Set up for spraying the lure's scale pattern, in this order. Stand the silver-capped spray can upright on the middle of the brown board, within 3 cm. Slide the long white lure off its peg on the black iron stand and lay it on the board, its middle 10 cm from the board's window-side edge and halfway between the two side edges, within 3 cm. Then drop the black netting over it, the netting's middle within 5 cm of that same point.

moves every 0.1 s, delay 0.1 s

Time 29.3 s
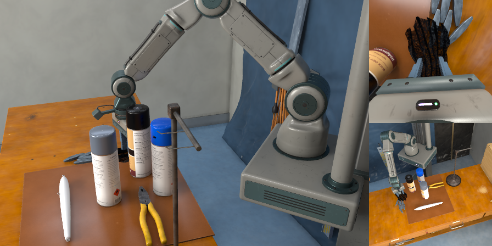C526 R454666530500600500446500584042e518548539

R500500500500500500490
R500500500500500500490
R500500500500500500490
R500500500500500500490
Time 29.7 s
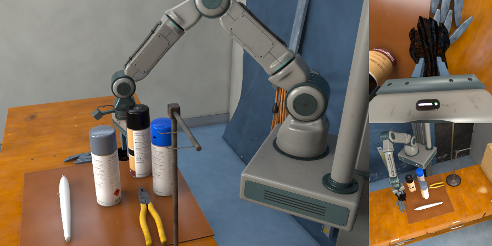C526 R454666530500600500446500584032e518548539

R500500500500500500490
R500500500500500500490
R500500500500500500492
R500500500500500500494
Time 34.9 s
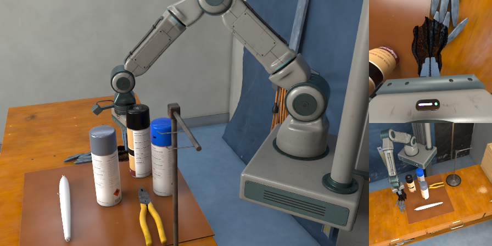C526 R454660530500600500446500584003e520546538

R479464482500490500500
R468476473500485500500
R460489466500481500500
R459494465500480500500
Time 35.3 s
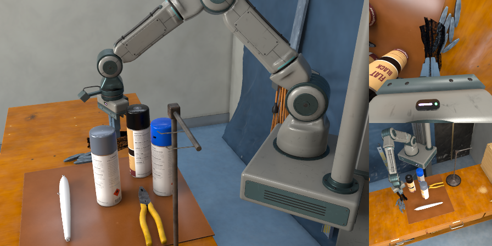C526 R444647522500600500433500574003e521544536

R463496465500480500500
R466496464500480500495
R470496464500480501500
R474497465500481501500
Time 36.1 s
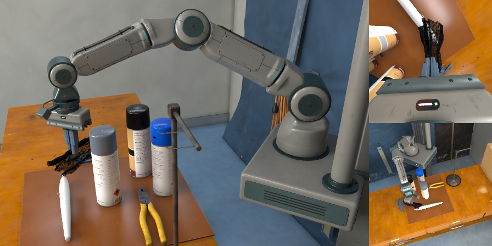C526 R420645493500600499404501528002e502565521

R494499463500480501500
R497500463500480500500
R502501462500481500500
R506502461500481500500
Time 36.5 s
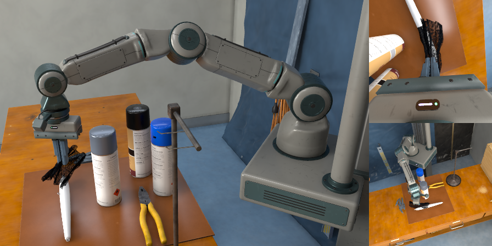C526 R418644478500600500400500500002e499572512

R508504462500481501500
R509508464500481501500
R508519473500486500500
R506528483500491500500
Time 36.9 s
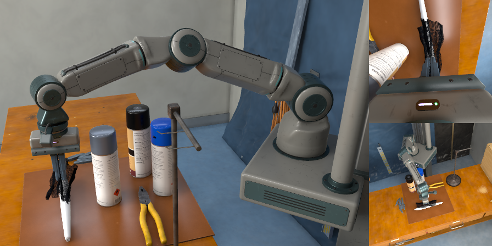C526 R421647463499600500403499474002e499574504

R502530493
R501523498
R500512500
hold
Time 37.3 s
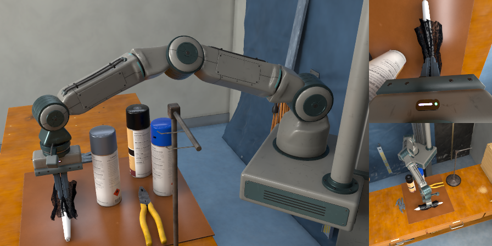C526 R422657460500600500405500469002e497578502

hold
hold
hold
hold
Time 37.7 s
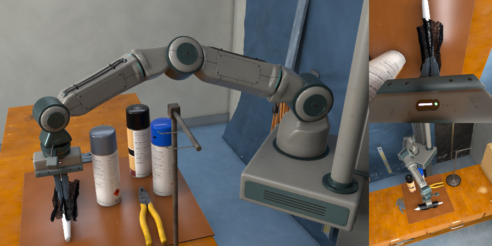C526 R422658460500600500405500470002e497579502

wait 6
R500499500500500500527
R500498500500500500540
R500496500500500500530
R500494500
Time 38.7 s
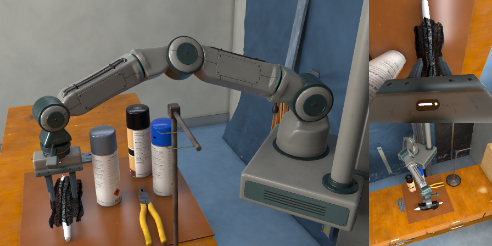C526 R422657460500600500405500470050e497578502

R501485500
R501474500
R500459501e504488502
R501449501
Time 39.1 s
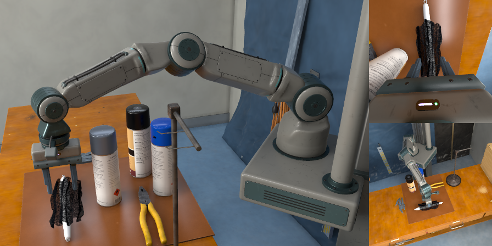C526 R422650460499600500405499470050e498576502

R502442502500500500503
R505440502499500500506
R508441503
R511443504500500499503
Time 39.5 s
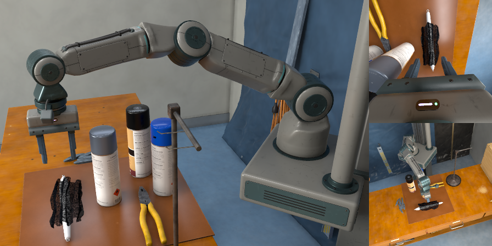C526 R424627460499600499405499470056e501569502

R512445504
R512449504
R510460504
R507473503
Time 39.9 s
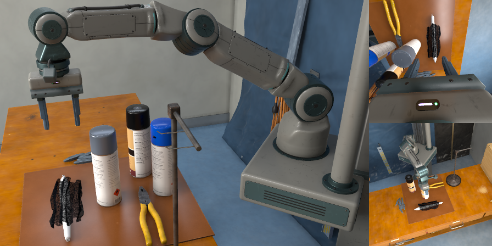C526 R428605462500600499405500470059e506561501

R503487501
hold
hold
hold
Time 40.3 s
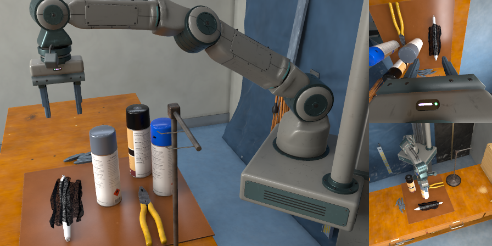C526 R429600462500600499405500470059e507559500

hold
hold
hold
hold
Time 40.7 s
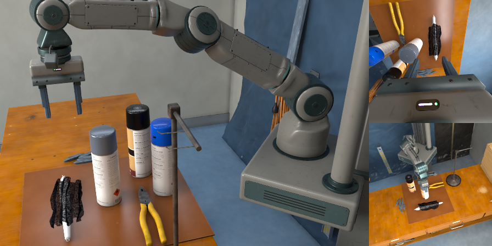C526 R429600462500600499405500470059e507560500

hold
hold
hold
hold
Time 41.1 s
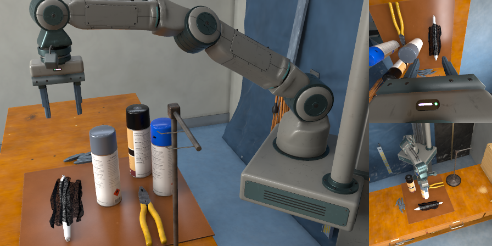C526 R429600462500600500405500470059e507560500

done
